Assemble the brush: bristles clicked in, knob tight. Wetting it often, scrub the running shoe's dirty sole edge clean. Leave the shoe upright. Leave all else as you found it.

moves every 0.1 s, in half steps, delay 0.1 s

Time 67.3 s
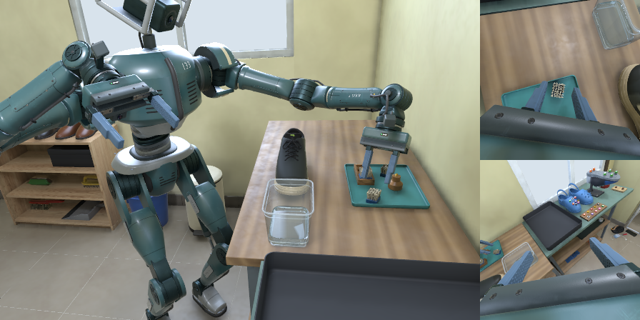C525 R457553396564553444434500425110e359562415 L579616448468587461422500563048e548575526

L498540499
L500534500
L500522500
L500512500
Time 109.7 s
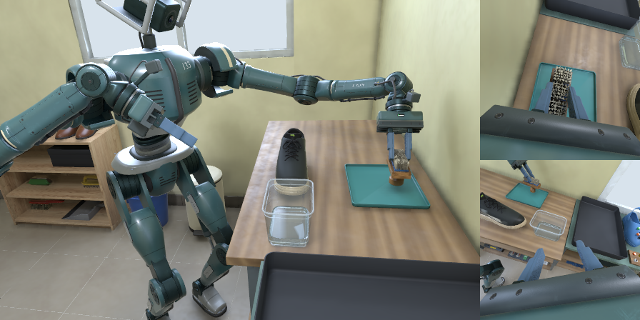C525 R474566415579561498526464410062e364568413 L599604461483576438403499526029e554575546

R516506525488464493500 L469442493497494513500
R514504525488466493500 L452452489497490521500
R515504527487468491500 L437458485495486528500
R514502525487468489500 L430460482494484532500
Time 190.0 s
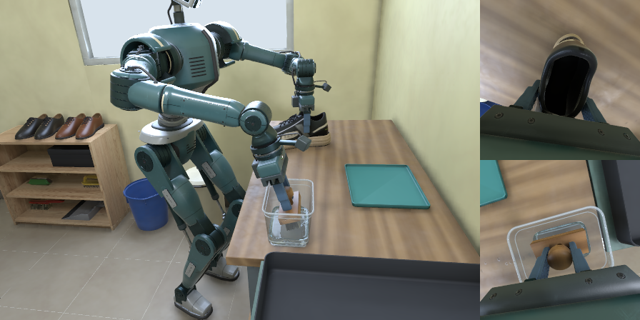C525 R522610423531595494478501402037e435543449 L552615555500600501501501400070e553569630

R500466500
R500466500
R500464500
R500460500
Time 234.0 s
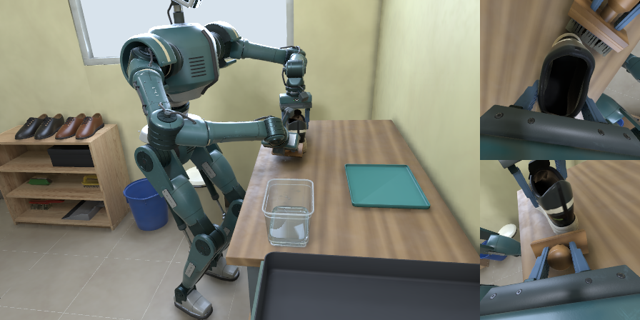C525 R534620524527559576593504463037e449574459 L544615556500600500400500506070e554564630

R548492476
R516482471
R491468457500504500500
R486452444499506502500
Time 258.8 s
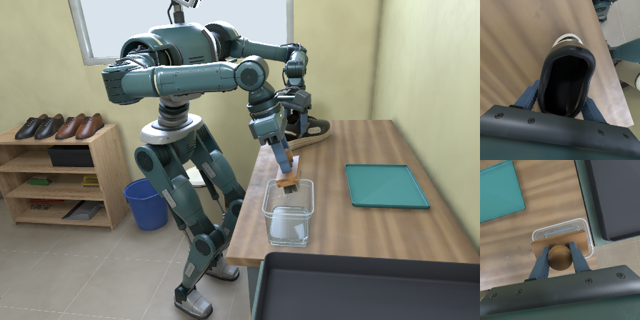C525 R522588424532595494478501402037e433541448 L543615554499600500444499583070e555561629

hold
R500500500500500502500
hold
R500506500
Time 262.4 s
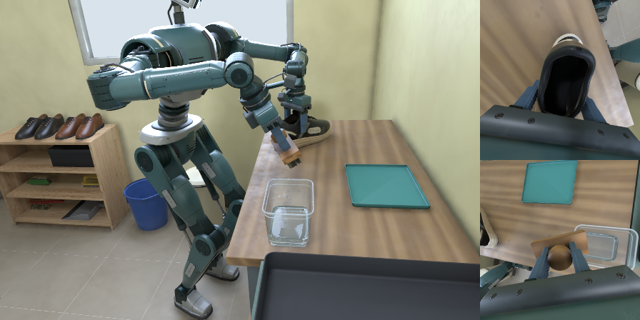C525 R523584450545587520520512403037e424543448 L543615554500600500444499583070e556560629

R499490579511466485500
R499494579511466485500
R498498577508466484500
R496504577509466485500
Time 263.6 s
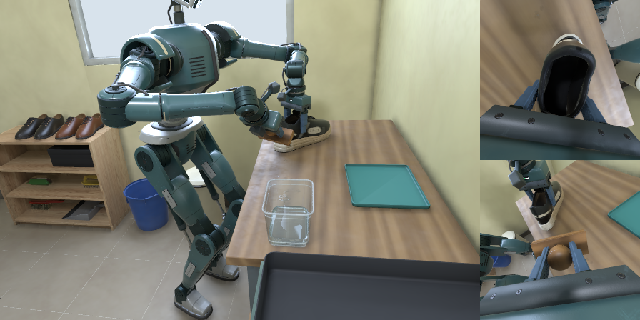C525 R521599500536562570586508449037e428557449 L543615554500600500444499583070e555560629

R494584559507474488500
R494570549506478490500
R496548534504484493500
R498528519501490496500
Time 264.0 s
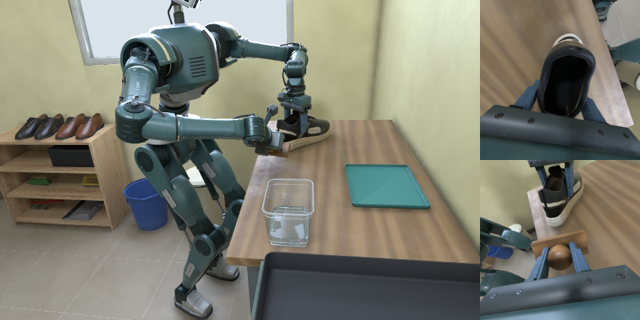C525 R520614511528556578593504464037e434566452 L543615554500600500444499583070e555560629

hold
hold
hold
R492500508500498498500 L497500497500514500500
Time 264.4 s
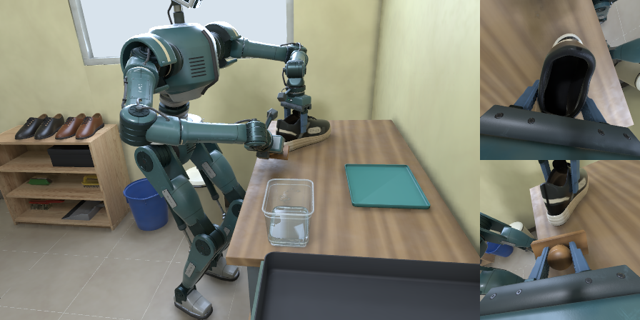C525 R520615512527556578594503466037e434567452 L543615554500600500444499583070e555560629

R484500518500496498500 L495500495500528500500
R480500526500496498500 L492500494500534500500
R481502525 L492500494500534500500
R481502525 L492500492500534500500
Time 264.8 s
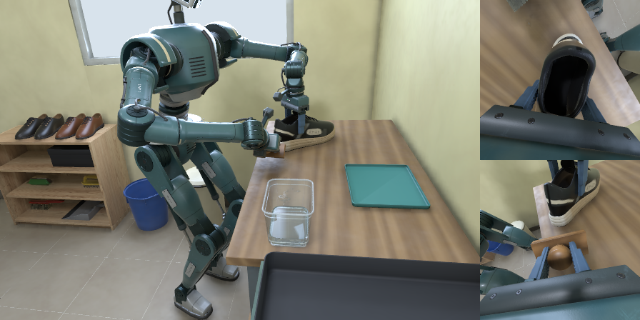C525 R517616516526556578595501468037e433567452 L542615553500600500464500593070e556560628

R480502526 L492500492500534502500
R482502527498500500500 L492500494502532501500
R484502527 L494500493500532502500
R486502528 L494500493500534500500
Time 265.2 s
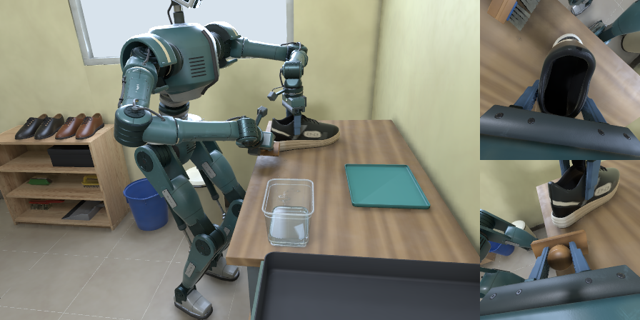C525 R513616522526557578595501468037e431567452 L541615551500600500488500599070e556559626

R488502528 L494500493500534500500
R495500528 L495500495500534502500
R498500527498500500500 L497500497500534502500
R501502529e519496502 L497500497500534502500
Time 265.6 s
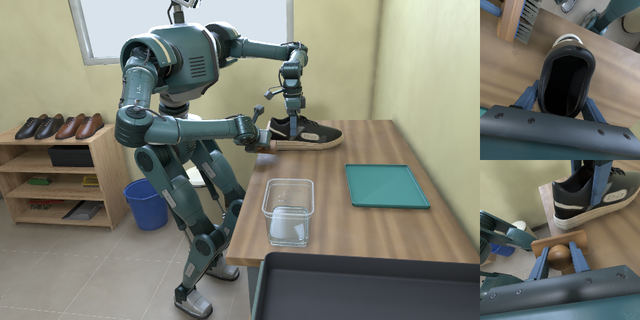C525 R512617527526557578595502468037e432568452 L540615550500600500510500599070e556559625

R503502530 L498500500500534500500
R500502535 L499500506500534500500
R494502543 L501500512500532500500
R490502552498500500500 L498500519502532500500
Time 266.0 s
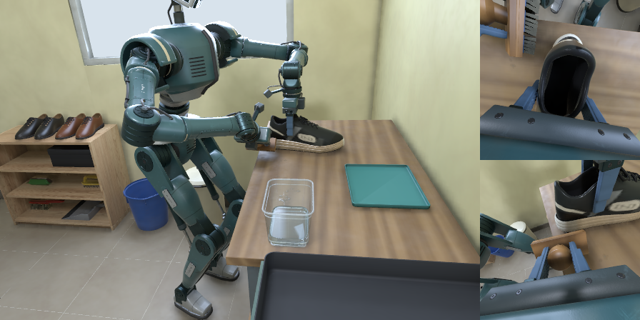C525 R511617536525558577595502468037e437568453 L539615551500600500538501593070e556558626

R487502557 L495500522502530500500
R483510556 L496500516502520500500
R484518551
R491512539 L500500502
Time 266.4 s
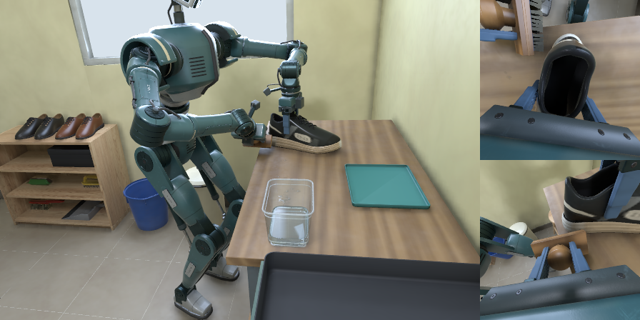C525 R509620548525559577595501468037e442570455 L539615554500600500551500586070e556557628

R505504521
R531500492
R558500467
R583502451498502500500 L498500499
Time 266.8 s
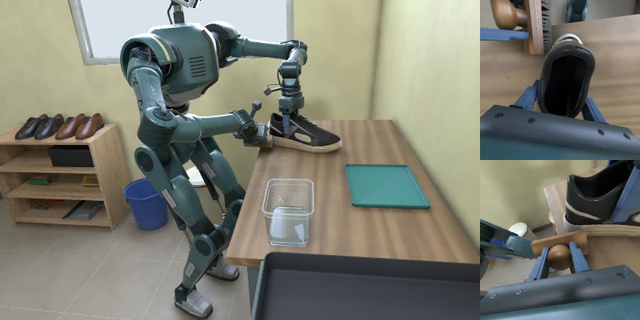C525 R512620549525559577595502468037e445571456 L539615555500600501552499586070e556557628

R587506450496500501500
R560502467
Re513494503
hold
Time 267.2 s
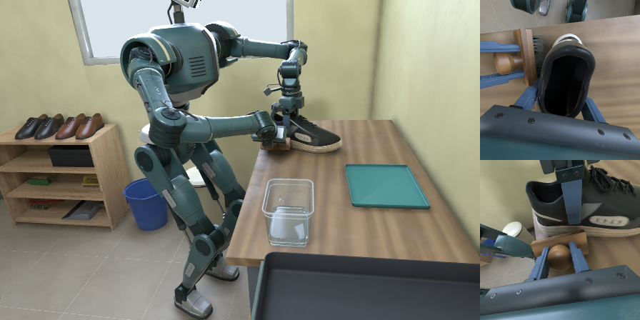C525 R526620540524560576595502468037e451571458 L539615555501600501551499586069e556557628

hold
R544502477484502504500
R584500455473502509500
R598500447477500508500
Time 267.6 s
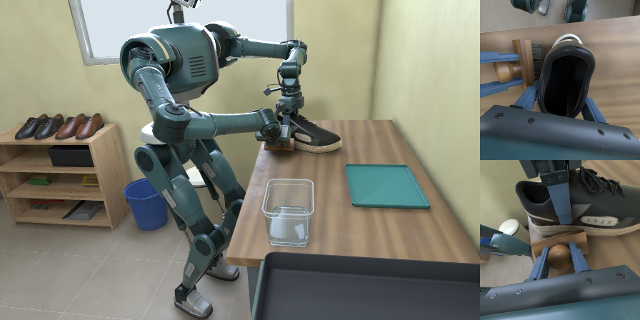C525 R531620537523566571595502468037e454570459 L539615555501600501550498586069e556557628

R584502457
R521504493
R452504532503502497500
R409506555516500496500
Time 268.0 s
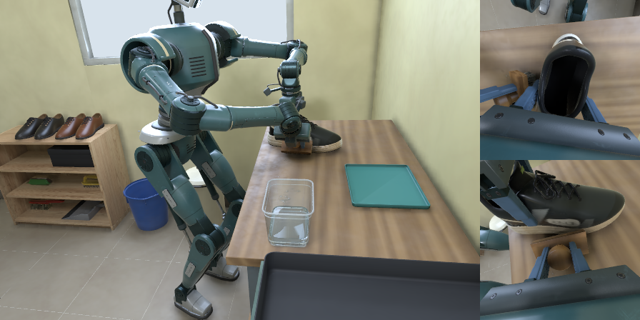C525 R539620532523571567594501466037e461567461 L540615555501600501550498587069e556557628

R399506560527498493500
R401504559523496494500e437522480
R403498559514498499500
R405496556
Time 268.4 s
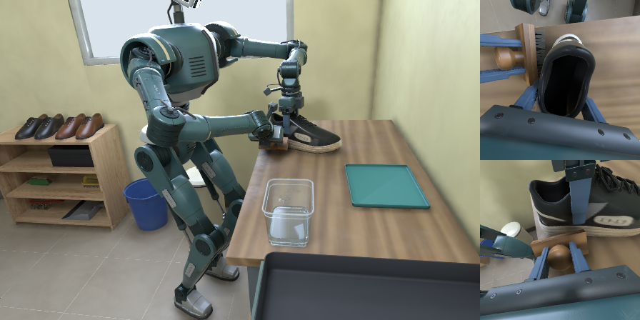C525 R518620545526559576594501467037e448570457 L539615555500600501551499586070e556557628

R419498549
R484498510
R552500471
R590502447498498500500
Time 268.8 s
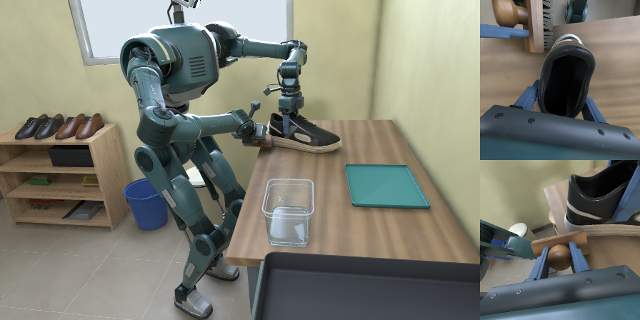C525 R514620548525559577595502467037e446570456 L539615555500600501551499586070e556557628

R598504445494500501500
R600502445483500504500
R600500445473500507500e578462522
R602500446479502505500
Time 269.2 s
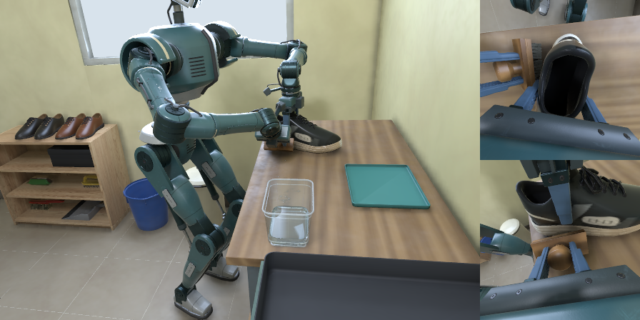C525 R533620535522568570595502469037e458567460 L539615555501600501550498586069e556557628

R588502456
R523502492
R452504530501502498500
R411506555516500496500
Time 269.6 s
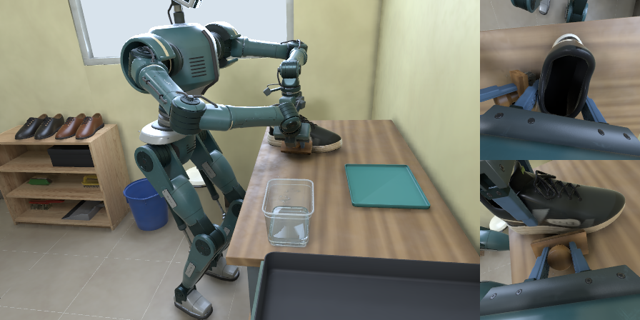C525 R541620531523571567594501466037e463566462 L540615555501600501549498587069e556557628

R403506559527498493500
R401502559523496494500
R403498559512496499500
R409496555506498501500e470492487
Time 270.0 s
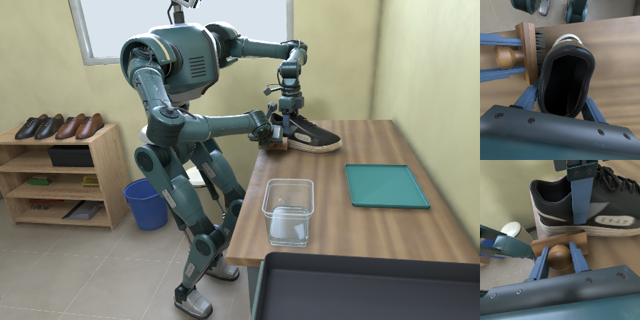C525 R518620545526560576594501467037e448571457 L539615555500600501551499586070e556557628

R421498548
R484498510
R552500471
R590502449498500500500
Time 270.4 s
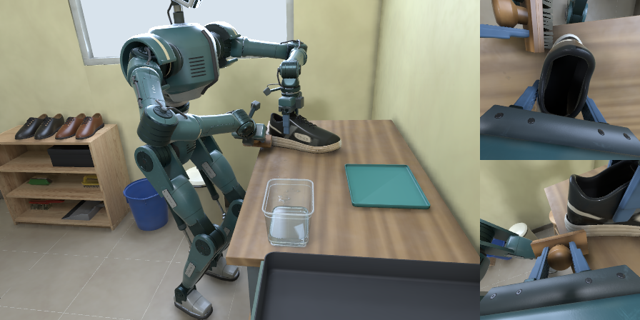C525 R514620548525559577595502468037e446570456 L539615555500600501551499586070e556557628

R598504445494502501500
R600500445483502504500
R600500445473500507500
R596500447479502505500
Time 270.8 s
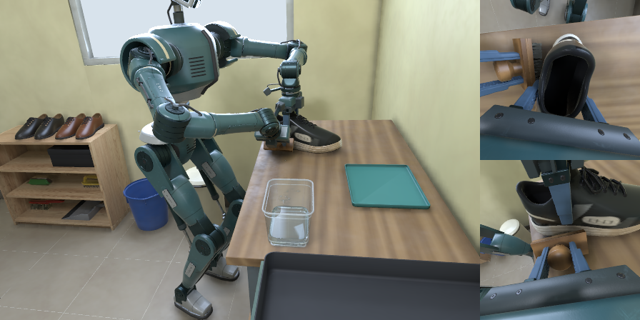C525 R531620537523566572595502468037e454569458 L539615555501600501551499586069e556557628

R587502454490502502500 L497500495497500503500
R582502463e551496531 L499500486499490502500
R581502476 L501500477499480502500
R576504483 L501500477499476502500
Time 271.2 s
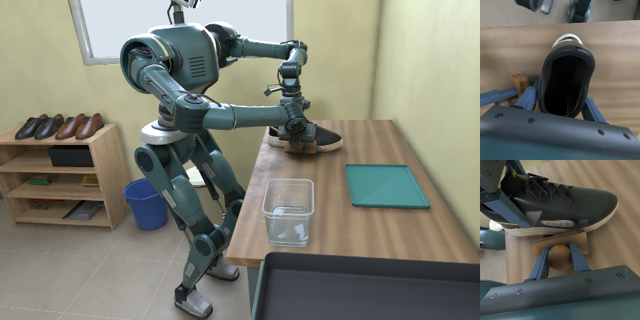C525 R550620527522571567595502467037e469566466 L540615553501600501541498591069e556557626

R571502489 L500500482498474500500
R566502494 L499500486498474500500
R566502500 L500500492498472500500
R567502506 L499500496498472500500
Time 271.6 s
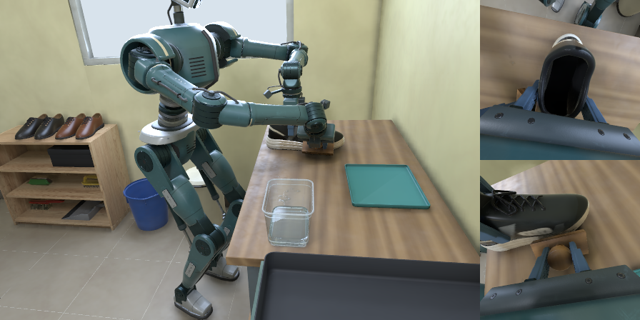C525 R562620525521571567595502468037e477567473 L540615550500600501524499597070e556558624

R559502512500502498500 L501500498498474500500
R506502515 L501500498498484500500
R448504513506502499500
R404506513519500495500 L500500498
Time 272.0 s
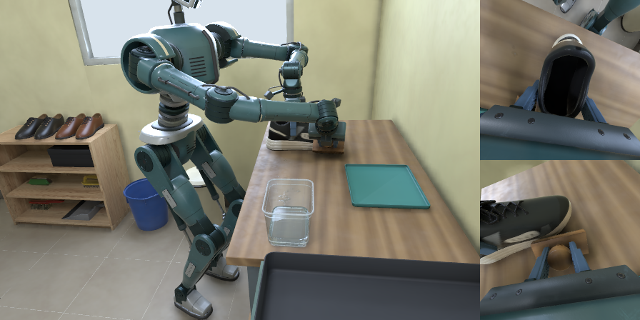C525 R565620527523571567594501467037e480567477 L540615550500600501508499600069e556559624

R396508513529500493500
R430506509521500495500
hold
hold
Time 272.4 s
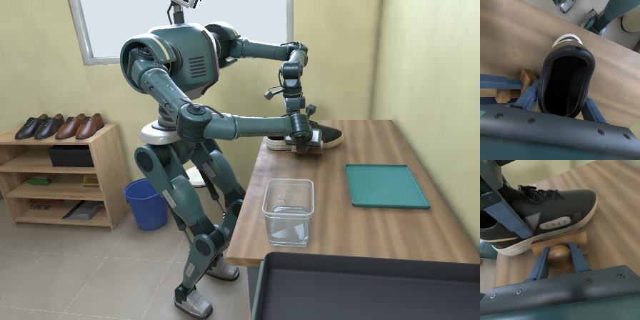C525 R551621529526560576594501467037e466573467 L540615550500600501508499600070e556559624

hold
R454498505502500501500
R408496510504500501500
R392496512504500499500
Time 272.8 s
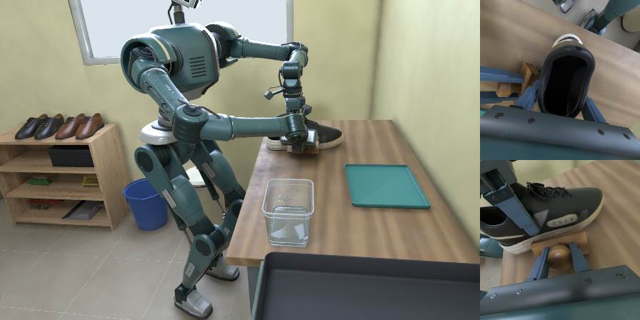C525 R542620530526560576594502467037e459573462 L540615550500600501508499600069e556559624

R411498514e436488464
R483500504
R558498494
R604500489500500500500
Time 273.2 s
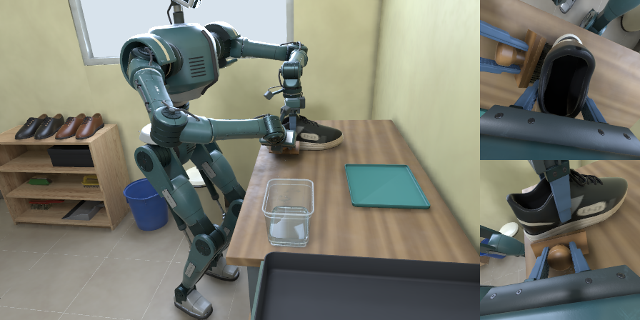C525 R537620530525559577595502468037e455572460 L540615550500600501509499600069e556559624

R613504491494500501500
R613500491483500504500
R613498491473502507500
R603500491477502506500
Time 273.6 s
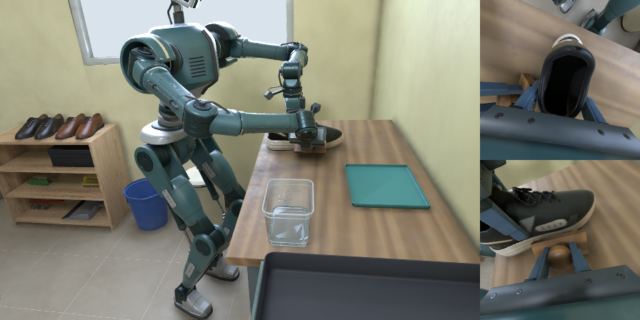C525 R560620528522568570595502469037e476569474 L540615550500600501508499600070e556559624

R590500490
R558502494
R497502503
R447502509
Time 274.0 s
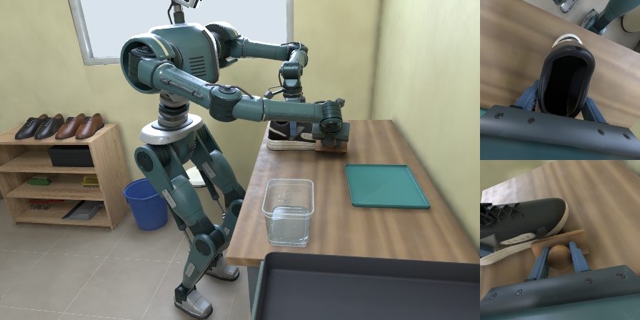C525 R571620526522571567595501468037e485567483 L540615550500600500508500600069e556559624

R413506513512502497500
R396508513525500494500
R388504513527498493500e398532428
R387500511516498496500
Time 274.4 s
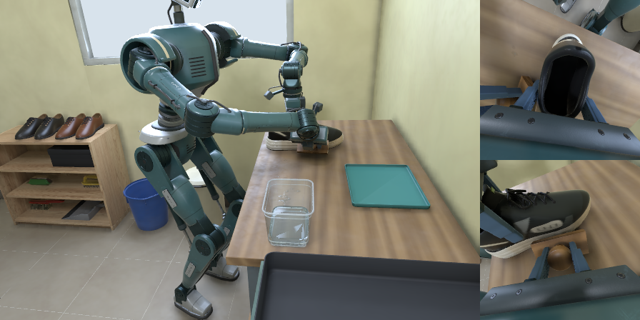C525 R553621528525562574594501467037e471571470 L540615550500600501508499600069e556559624

R390496513
R397496517
R451498510
R531500499
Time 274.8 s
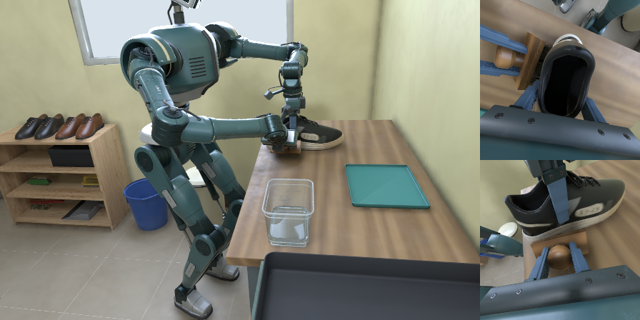C525 R531620531526559576594501467037e452572459 L540615550500600501509499600069e556559624

R592502488
R613502491498500500500
R613502491488500503500
R613498491475502506500
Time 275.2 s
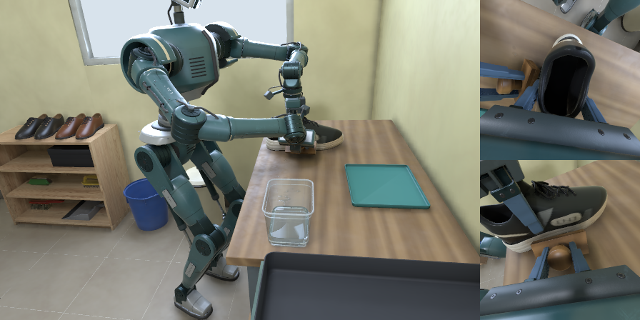C525 R549621529524560576595502469037e463573465 L540615550500600500509500600070e556559624

R607498492475502506500
R595500491484502502500
R578502491494502499500
R524502498
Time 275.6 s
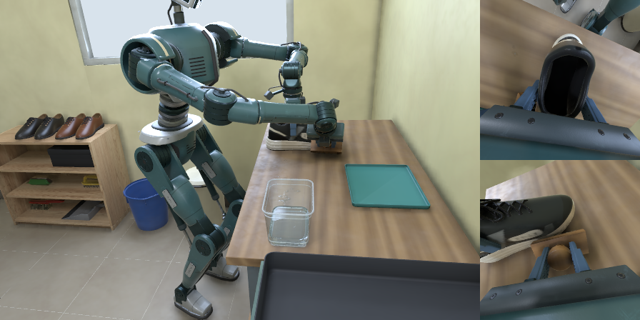C525 R570620527521571567595502469037e483567480 L540615550500600501508499600069e556559624

R463502507500502500500
R420504511508502498500 L500500498500500500500
R401506514521500495500e410526417
R390506515527498493500
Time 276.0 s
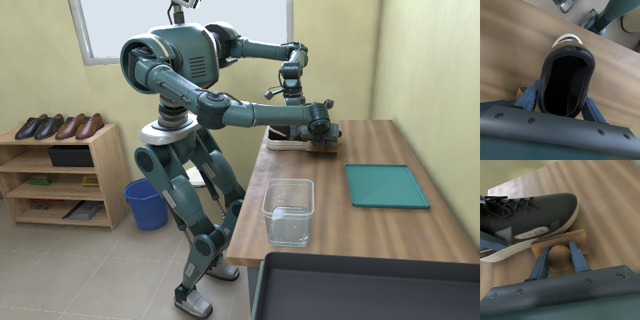C525 R559620528524566571594501467037e474570472 L540615550500600501508499600069e556559624

R386502514519498495500
R391498510
R404496511504498499500
R425498512
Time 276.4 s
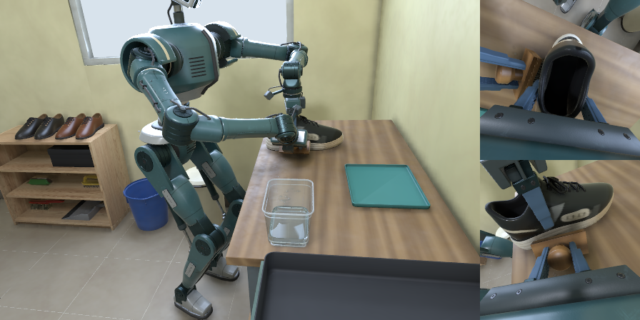C525 R536620530526559576595501467037e454572460 L540615550500600501508499600070e556559624

R457500509
R487500505
hold
hold
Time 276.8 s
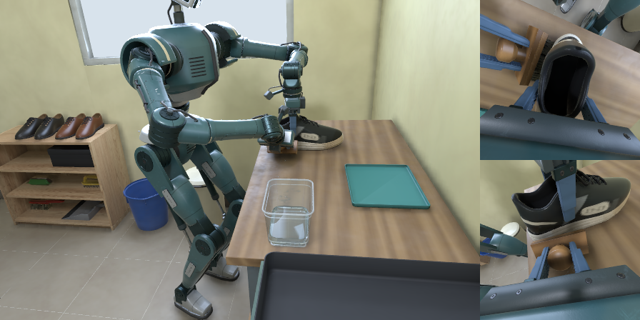C525 R530620531525559577595502468037e450572458 L540615550500600501509499600070e556559624

R498492490
R494482477500502500500
R491468455498504500500
R488454441499506502500
